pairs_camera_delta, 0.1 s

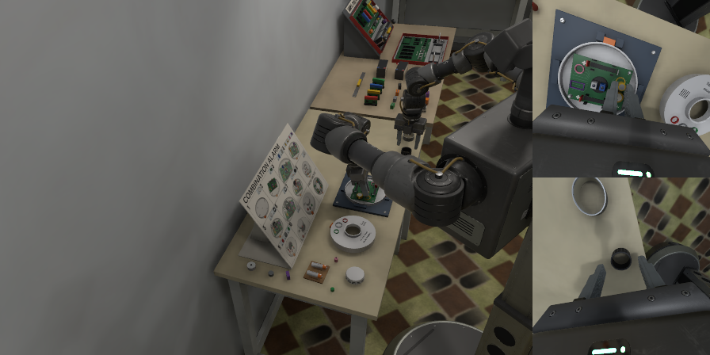R 561 -133 1893, 8 75 65, 88 25 -40, 58. L 356 47 1704, 33 77 55, -30 64 -71, 13. Base. Camera 1227, -9 -76 -65

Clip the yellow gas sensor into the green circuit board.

R: position x=+0 y=+0 z=+0 | L: position x=+1 y=+1 z=+2 rotation rx=-0.1 ry=+0.5 rz=-0.5 grip=-6 | base forward=+0 left=+0 turn_left=+0.0
